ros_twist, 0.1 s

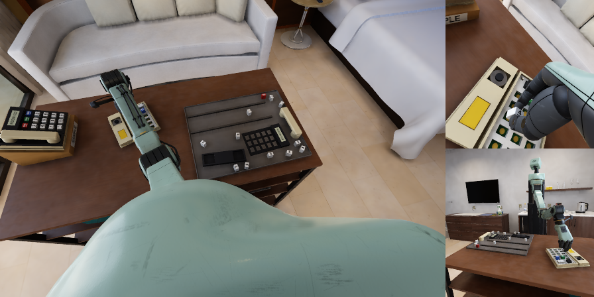R 766 189 863, -24 0 -97, 95 21 -23, 2, tips 20 41 148, 22 71 150, 8 54 76, -13 52 67. Base. Head -20 60. Camera 93 -22 1567, 46 -17 -87, -35 -94 0

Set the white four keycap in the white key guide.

twist: {linear: {x: -0.002, y: 0.002, z: -0.006}, angular: {x: 0.00, y: 0.00, z: 0.00}}
gripper: {position: 0.000}
thumb: {thumb_x: 0.000, thumb_y: 0.000, thumb_z: 0.000}
index: {index_x: 0.000, index_y: 0.000, index_z: 0.000}
middle: {middle_x: 0.000, middle_y: 0.000, middle_z: 0.000}
ring: {ring_x: 0.000, ring_y: 0.000, ring_z: 0.000}
cmd_vel: {linear: {x: 0.000, y: 0.000}, angular: {z: 0.00}}
head: {pan: 0.00, tilt: 0.00}
